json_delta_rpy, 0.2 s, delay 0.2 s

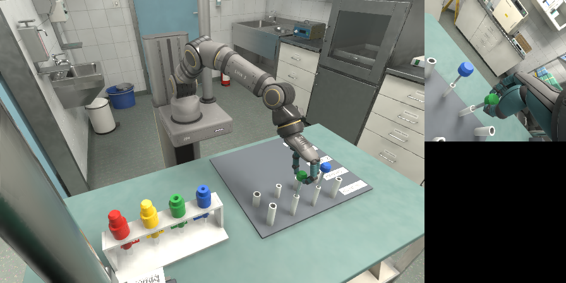R 665 130 168, 3 0 -100, 99 10 3, 21, tips 13 22 104, 18 56 105, 3 55 105. Base. Camera 978 -251 595, -76 31 -58, 40 92 -3

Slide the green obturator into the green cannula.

{"arm": {"position": {"x": 0.2, "y": -0.1, "z": 20.9}, "grip": 0.07, "index": {"index_x": 0.1, "index_y": -1.0, "index_z": 0.0}, "middle": {"middle_x": 0.0, "middle_y": -1.2, "middle_z": -0.3}}}
